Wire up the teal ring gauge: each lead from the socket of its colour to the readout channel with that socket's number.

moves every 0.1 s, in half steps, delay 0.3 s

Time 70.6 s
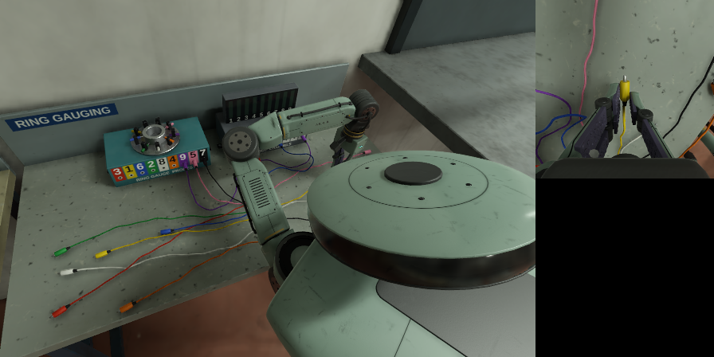C550 R574679421501600500569500428013e489639388

R374496504499440502500e425498424
R374498504499440502500e433500424
R376498503499442502500e444498426
R376496505499442502500e450496424
R374496504499440502500e458496426
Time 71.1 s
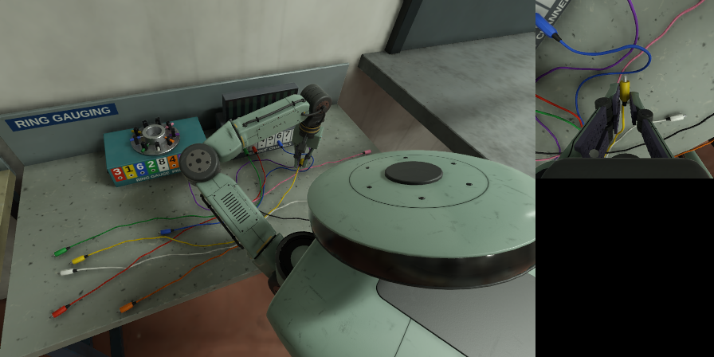C550 R537678422501600500598499481013e467639368

R376500507499444502500e465500434
R381512516499454502500e472508449
R396524527500470500500e480516469
R430534531502484501500
R466534530
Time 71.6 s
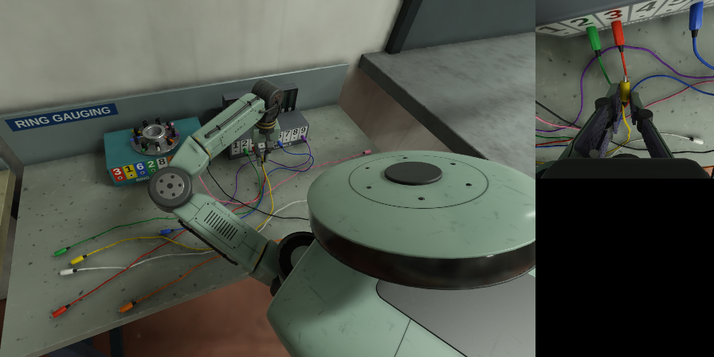C550 R507678423501600500596499528013e456639350

R492520520
R500506509
hold
hold
R499498506501500503500
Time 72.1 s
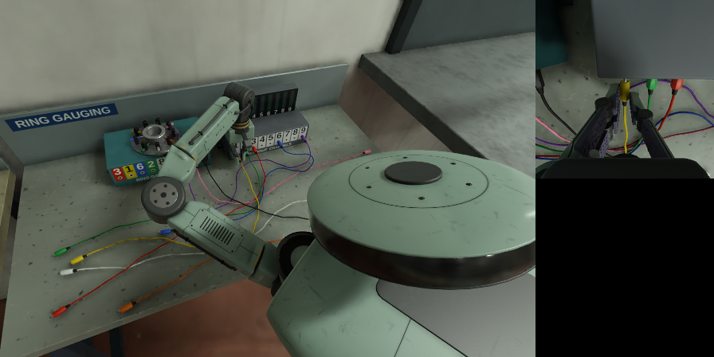C550 R494685430501600500592499538013e454643350

R497498510
R497498514
R494500515502500501500
R493500517
R492500519
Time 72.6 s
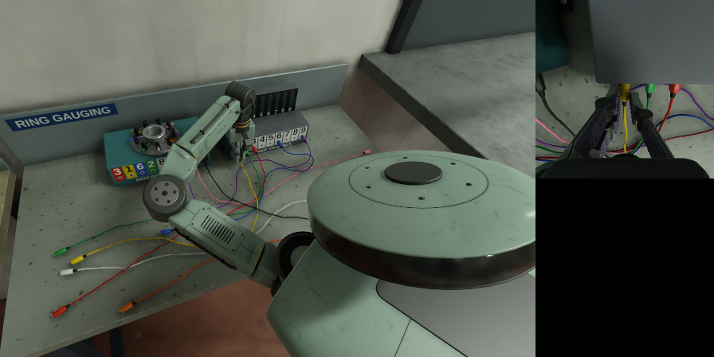C550 R493685431499600501592500538013e455642351

R492500520
R493502517
R496502507
R501502498
R502502496
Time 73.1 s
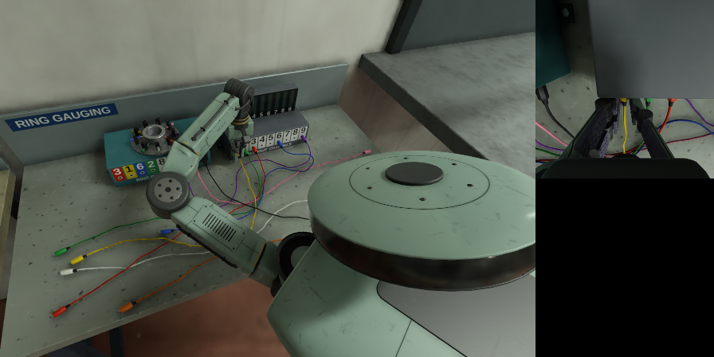C550 R492684434499600500592501538013e456643354

hold
hold
R501500498498500499510
hold
hold
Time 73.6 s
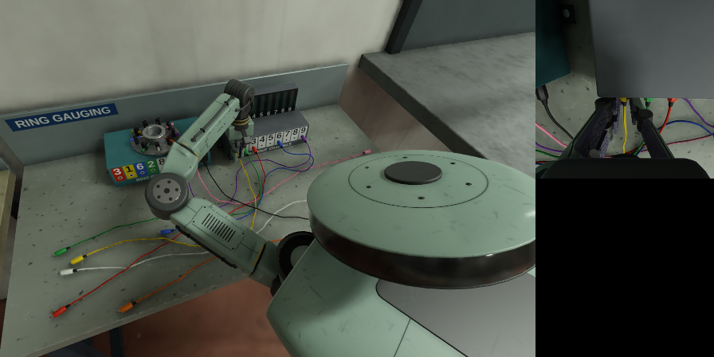C550 R492685434499600502592500538013e456643353

hold
R502490496
R504470493
R494456472500492500500e498472474
R475456444500480500500e487470443
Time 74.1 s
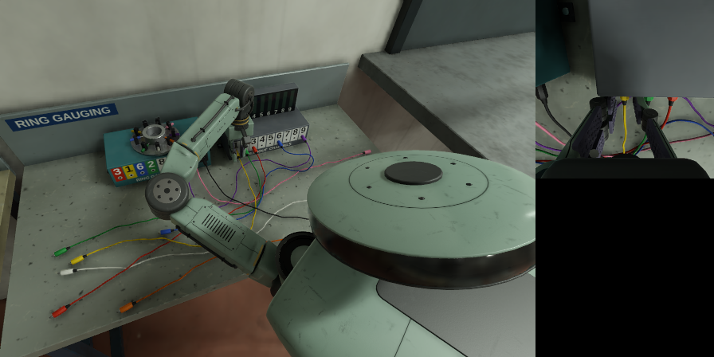C550 R492684433499600501592500538023e456643353

R455468422500464500500e477478415
R444490414500450500500e475490406
R439502409498442499500e477496398
R438506411498442499500e484498397
R438506411498440499500e491496396
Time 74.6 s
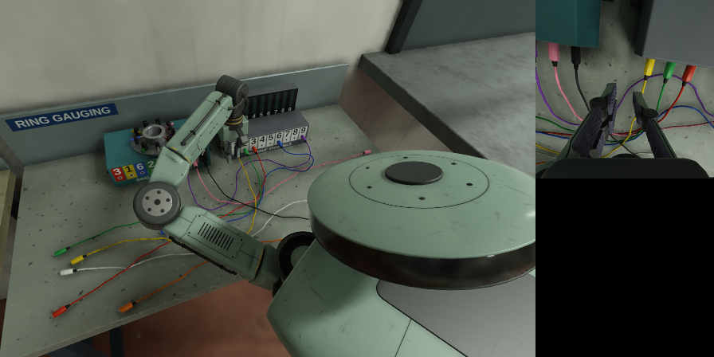C550 R484675418499600501580500560023e452637336

R436506410498440499500e497498394
R436504407498440499500e504498394
R438506411498440499500e511500397
R438508411498440499500e519498399
R438508411500440500500
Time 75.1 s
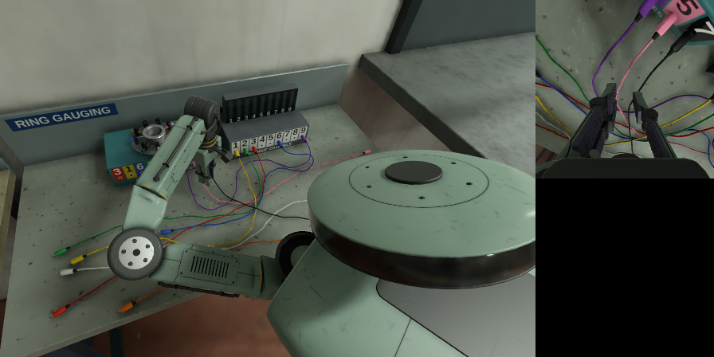C550 R466677391499600500531500595023e450637307

R440512412500444500500
R438520411498444499500
R447524425498458499500e527510431
R461520446498478499500
R475514466499490502500
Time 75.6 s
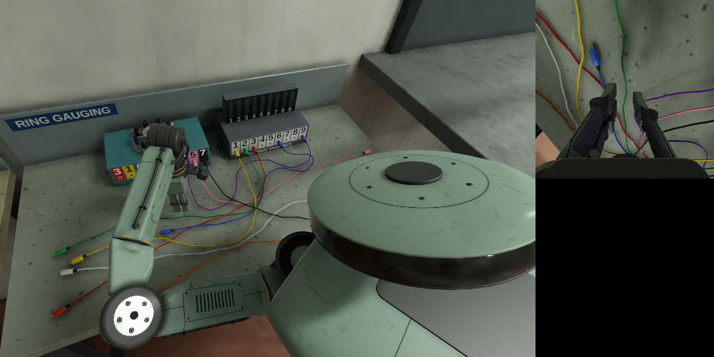C550 R451680370500600500482500598023e456639281

R490506485
hold
hold
hold
R501522503498504499500
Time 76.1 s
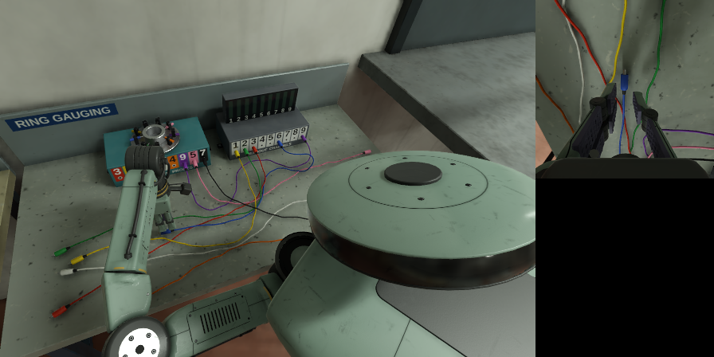C550 R445683361500600500471500596023e459640274

R502542501
R500550500501504498500
R500542500501502498477
R500524500500500500500
R500508500
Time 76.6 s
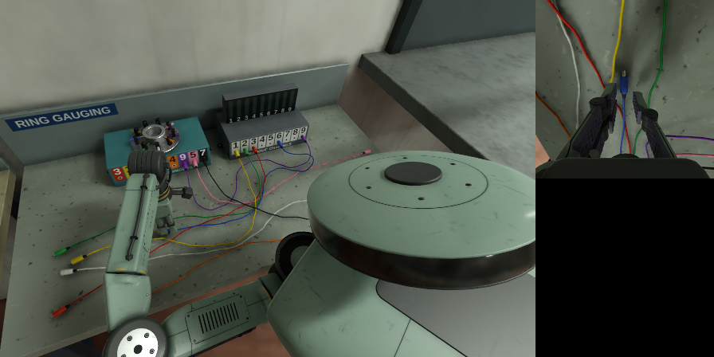C550 R445691361500600500474500597023e458644273

hold
hold
hold
R500496500
R500478500
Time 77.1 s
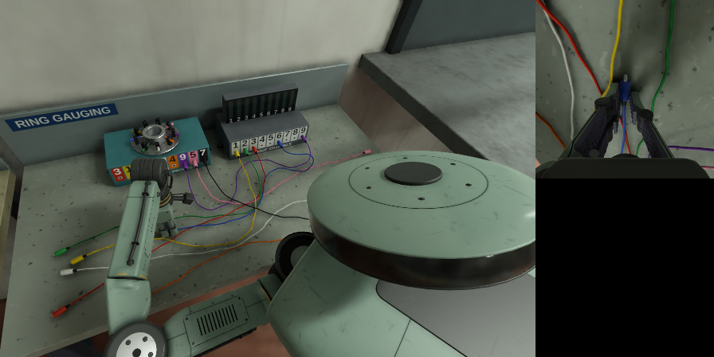C550 R445693361500600500474500597013e458646273

R497456505500506500500e503476508
R484442521500532500500e491476529
R471440539500562500500e478488551
R460458556500578500500e474488567
R455476564500582500500e479480570
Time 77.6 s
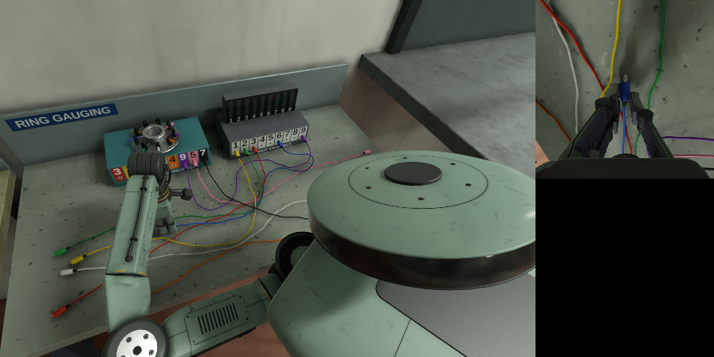C550 R444685363500600500483500599013e457643276

R451488567500582500500e478492572
R449492568502584501500e474510575
R449498568502586501500e475516577
R452502570501582503500e489494573
R453512572501574503500e492492575
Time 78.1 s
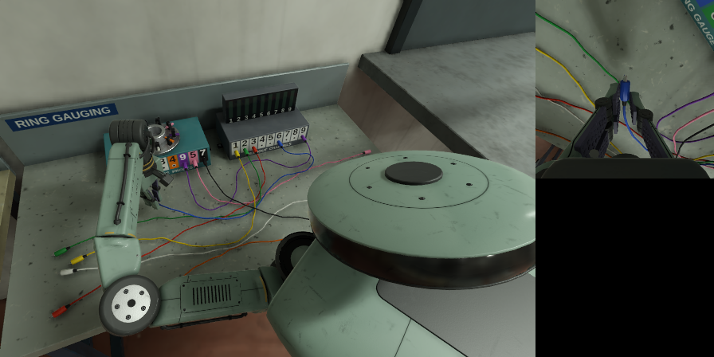C550 R432678380501600499556500583013e450641295

R456522572501560503500e490510574
R466532557502536501500e491520556
R480534539e495516536
R490520519
hold
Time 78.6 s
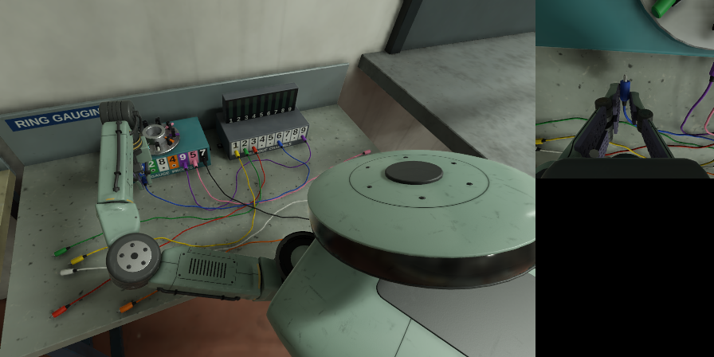C550 R420682398501600499593499538013e447643315

hold
hold
hold
R499500502502498501500
R497500505503494504500
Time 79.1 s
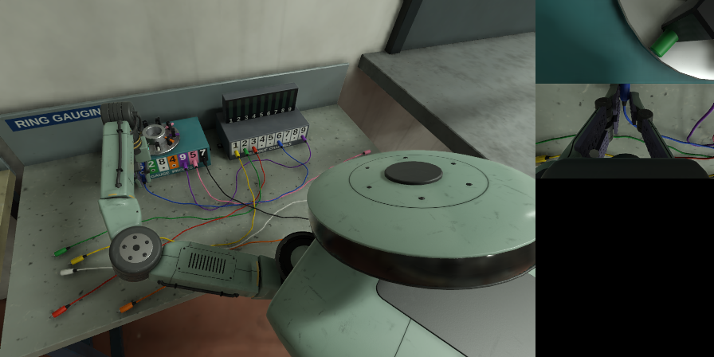C550 R419685400501600500593500538013e447644317

R495500509
R495500513500498500500
R493502517
R492502520
R492502520
R493502517
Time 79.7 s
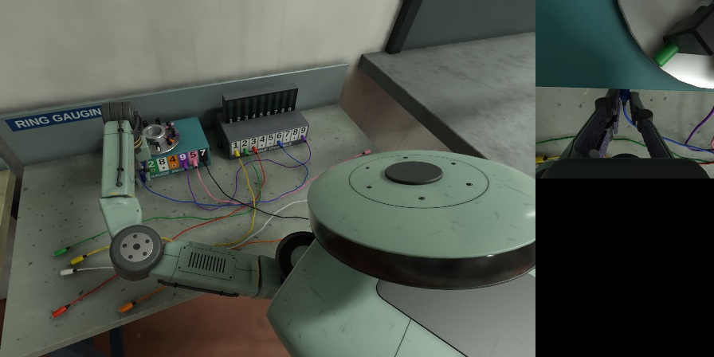C550 R418685402500600500591500540013e447644319

R497502505
R501502498
R502502496
hold
hold
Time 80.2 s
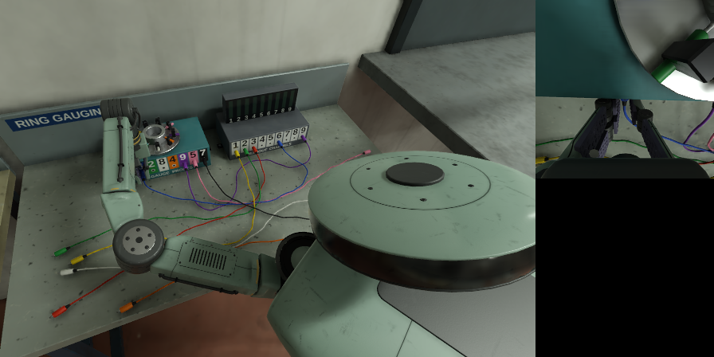C550 R418685403500600500592500540013e447644320

R501502498500500500510
hold
hold
R500500500
hold
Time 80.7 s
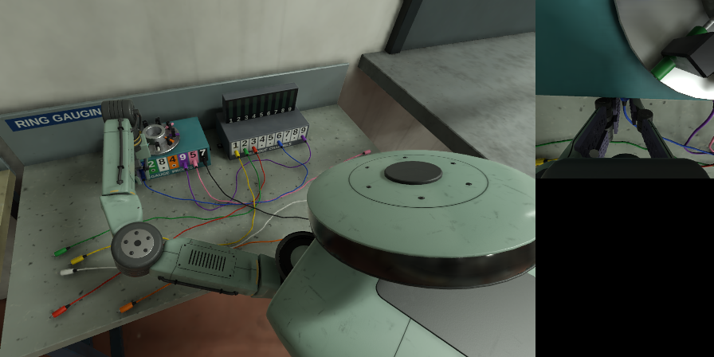C550 R418685403499600501591501540015e447644319

hold
R502486496
R504464488
R509452462500490500500e508472468
R515458424500472500500e510470429
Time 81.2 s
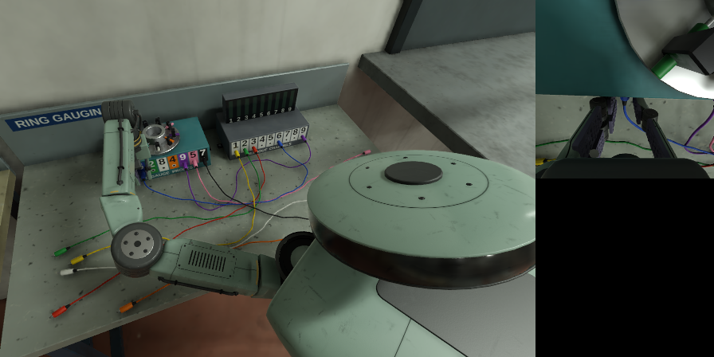C550 R418684403499600501591500540023e447644319

R518474397500454500500e514478399
R517492385501440498500e518488388
R517502382499434497500e525494387
R517506382499432497500e534492392
R517506382499430497500e543492392
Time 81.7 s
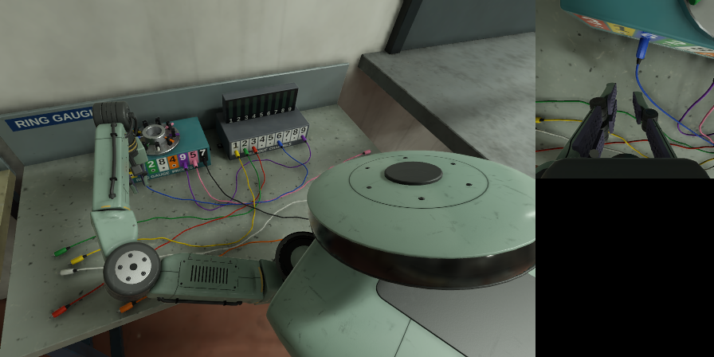C550 R422675382498600501575501566023e450638299

R517506382499430497500e551490398
R517506382499430497500e558490402
R517506382498432499500e565492406
R518506383498432499500e572494411
R517508382499430497500e576496416
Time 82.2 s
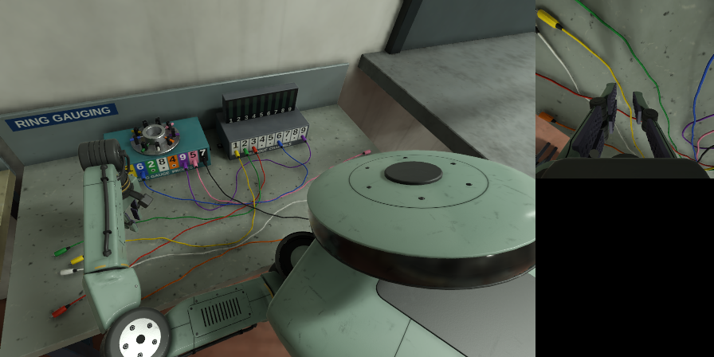C550 R426677348499600501514500599023e463636270

R517512382501430498500e582498421
R517520385501434498500e583504428
R516524396499448497500e575510440
R511522422498472499500e553512460
R505518451498488499500e533510476
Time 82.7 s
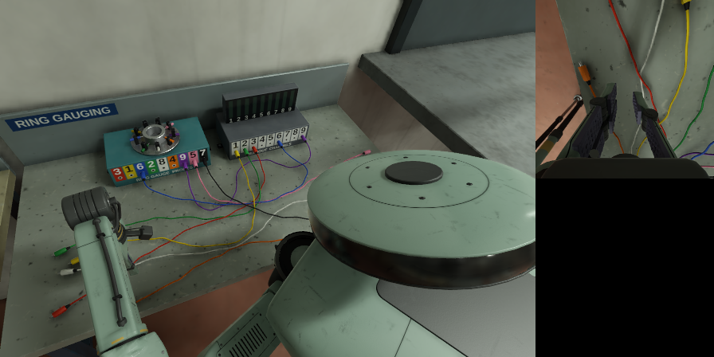C550 R431681317499600501454499589023e484636248

R501508480
hold
hold
R499520502
R499542502
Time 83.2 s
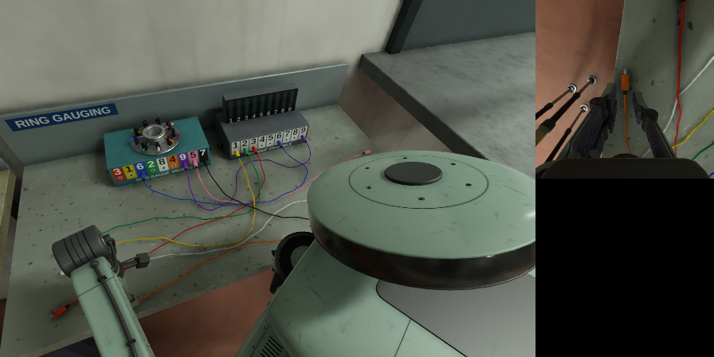C550 R432684308500600500446500584023e492638242

R499548502
R500540500500500500477
R500522500
hold
hold
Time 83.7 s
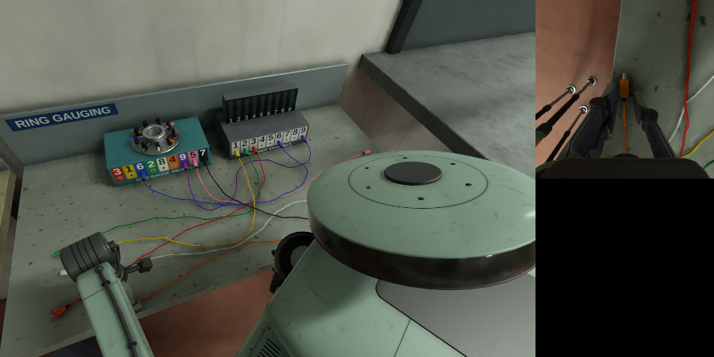C550 R432692308500600500447500584022e491642241

hold
hold
R500496500
R500476500
R501454507500502500500e500474509
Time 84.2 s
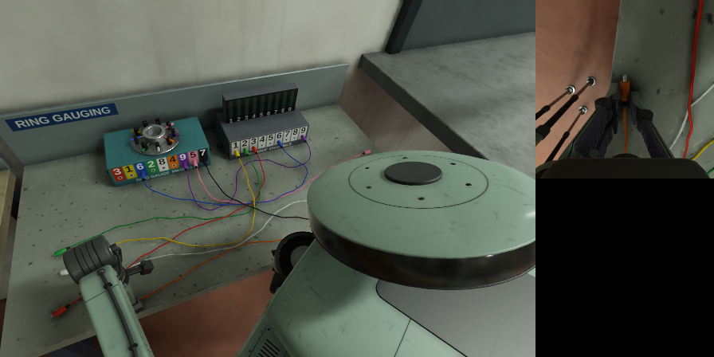C550 R432693308500600500447500585013e491643240

R505440539500518500500e481466524
R509440573500536500500e459468539
R513460600498552499500e439480552
R516484612500560500500e428494559
R516494619500566500500e423502566
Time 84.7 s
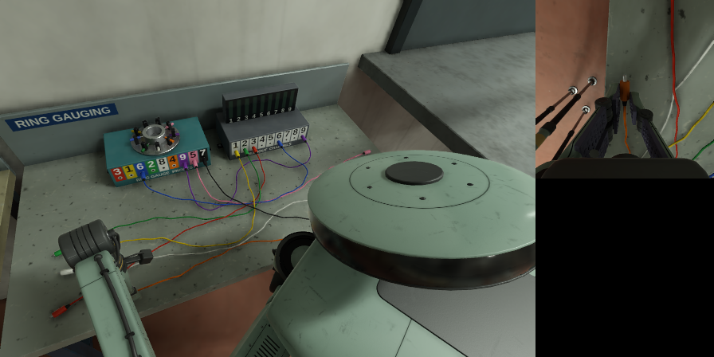C550 R433682316500600500458500591013e487637245

R516496617500566500500e426502572
R517498615503564499500e430504578
R516498619503566499500e432506586
R514498616502564501500e440502593
R516496617500566500500
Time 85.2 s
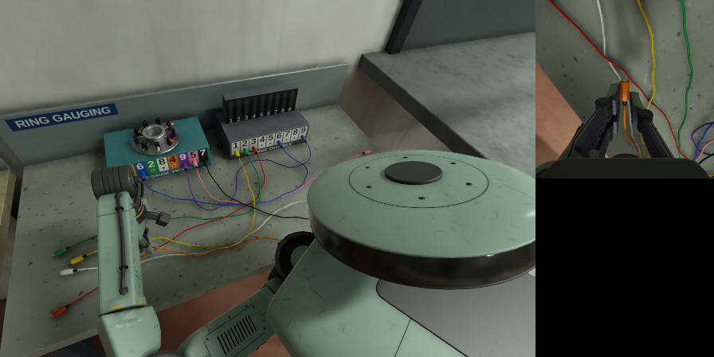C550 R438679347500600499517501599013e467636264

R516496617500566500500
R516498617502566501500e458508607
R515498618502566501500e467506609
R514500616502562501500e476506610
R509512616502550501500
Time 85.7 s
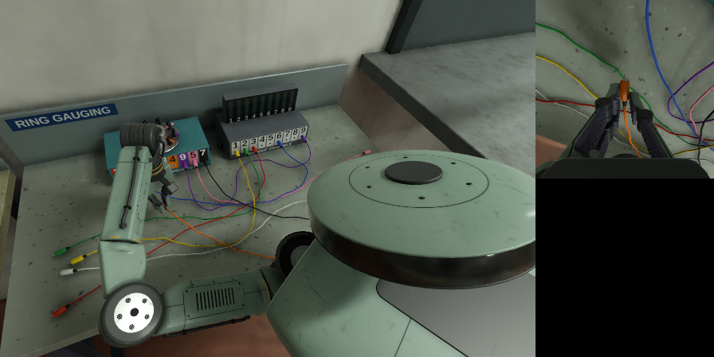C550 R442678379500600499571501571013e452637292

R502526605502532501500
R495534579502518501500
R488532544
R489518517
hold
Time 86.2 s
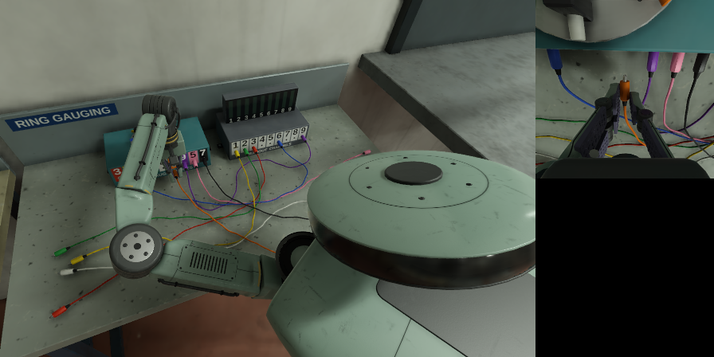C550 R444682407500600499593500537013e448641320

hold
hold
R500500500
hold
hold
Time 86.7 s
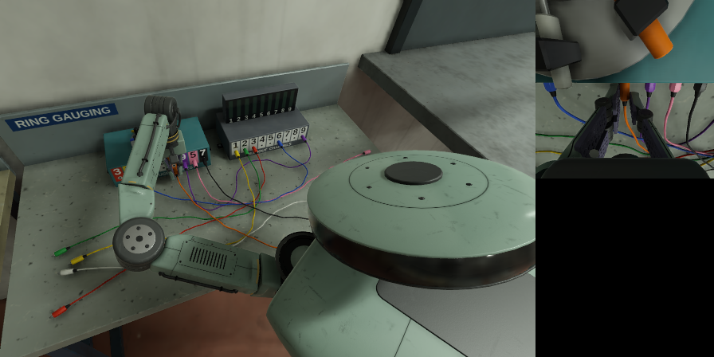C550 R443685410500600500593501538013e448642321

R498498504501500498500
R497498510
R495500513
R494500515
R493500517e503494515
R492500520
R492502520
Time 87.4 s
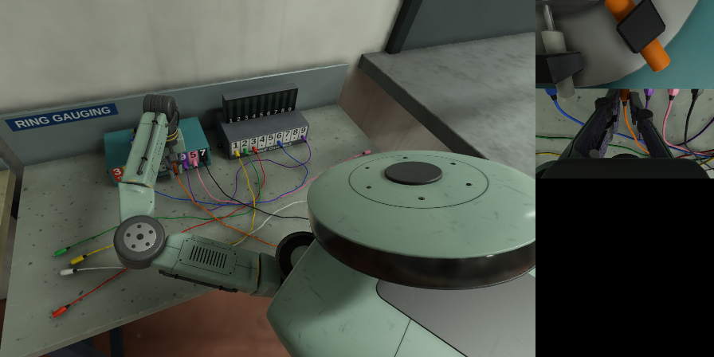C550 R442685412501600500593500538013e448643324

R496502512
R499502502
R502502496
hold
hold
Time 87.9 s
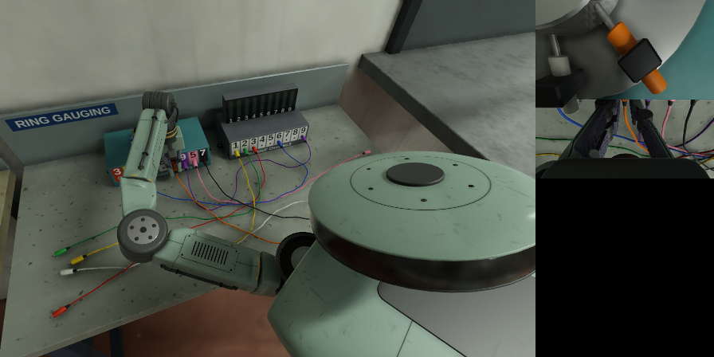C550 R441684413501600499593500538013e448642326

R501500498500500500510
hold
hold
hold
R501496498
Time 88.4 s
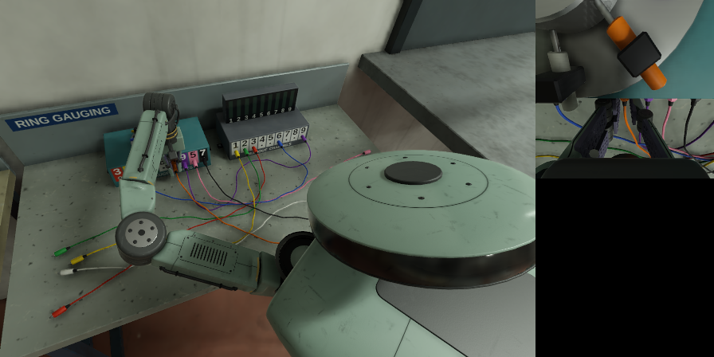C550 R441685413500600501593500538014e448642324

R502476492
R499454481500496500500
R474452455500478500500e507472461
R445468428500458500500e505478439
R426486416500440500500e505486430
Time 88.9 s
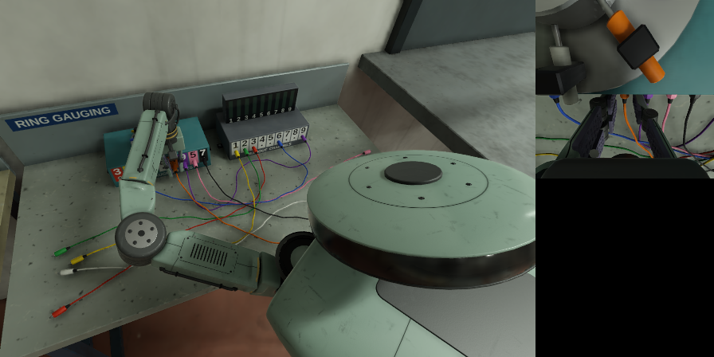C550 R441680411500600501592500539023e448640323

R422500416499430497500e505494435
R419506417498426499500e507496440
R421506418498426499500e507496447
R419506417500426500500e509494453
R419506417499426502500
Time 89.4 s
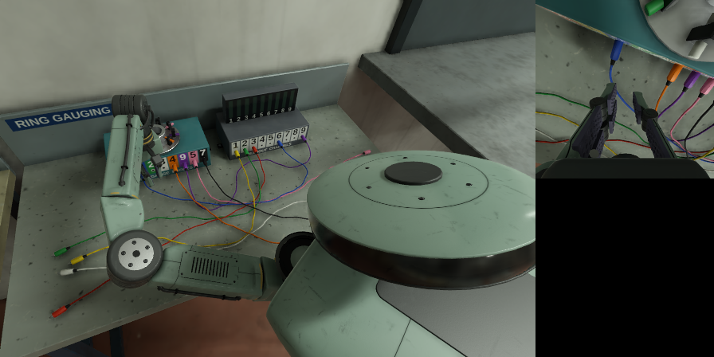C550 R425676392501600501564499577023e450637306

R418506416499426502500
R420506420500426500500e506500471
R422508421498428499500e506498480
R419510417497426501500e503502486
R421516418499428502500e502504488
